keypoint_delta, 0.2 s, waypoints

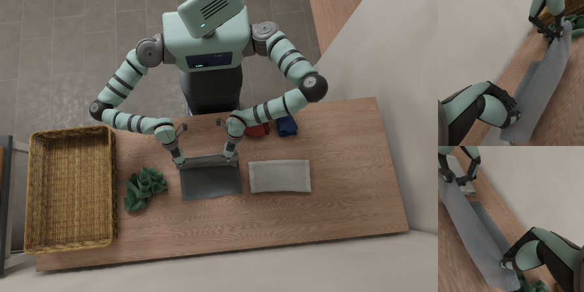R -176 1044 147, 1 100 -4, 33 -4 -94, 0, tips 12 29 106, 14 42 105, 3 41 106. L 23 1048 172, -1 100 -4, 23 4 97, 3, tips 14 -33 103, 18 -48 104, 3 -49 104. Base. Camera 1186, -1 98 20, 100 1 0

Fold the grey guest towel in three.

R505498477495499516497501507t502523492i502488496m501492496 L501498477503498507506500516t500489495i499508497m500503499 B500500500
